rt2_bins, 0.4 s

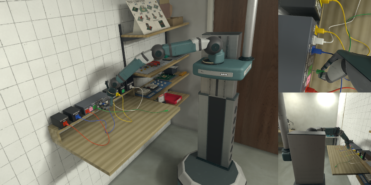R 523 -645 928, 70 -58 -42, -45 11 -89, 0, tips 15 35 125, 16 57 126, 7 45 64. Base. Camera 1315 436 1589, -69 -60 -40, -61 78 -11

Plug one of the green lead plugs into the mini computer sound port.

0 128 122 128 124 126 127 255 128 128 128 128 128 128 128 128 128 128 128 128
